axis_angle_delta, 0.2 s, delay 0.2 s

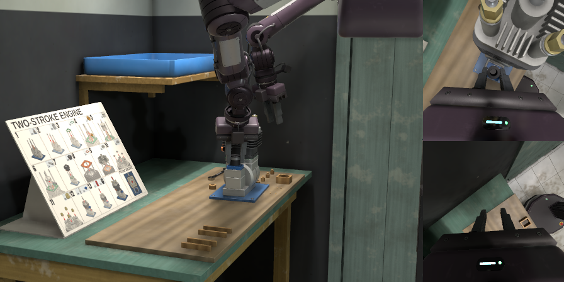R 424 -520 186, -15 -25 -96, -85 52 0, 32. L 438 -152 126, 16 -38 -91, -92 -39 0, 26. Base. Camera -91 1473 475, 34 -92 -17, -94 -35 0

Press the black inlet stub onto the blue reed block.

right position: 0.0 0.0 0.0
left position: -0.1 0.1 -1.2; rotation: 0.96 0.27 0.05 0.3; gripper: 1.6
base: 0.0 0.0 0.0
